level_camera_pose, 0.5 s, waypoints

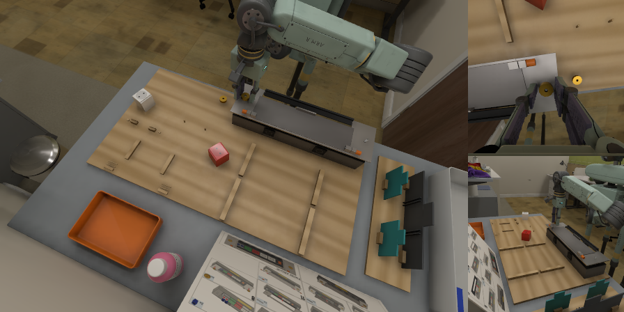R 53 512 445, 0 100 0, -86 0 52, 32. Base. Camera 624, 3 90 42, 100 -4 0
R513628361500600500414500552032 B500500500

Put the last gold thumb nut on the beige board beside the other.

R513628361500600500502500600032
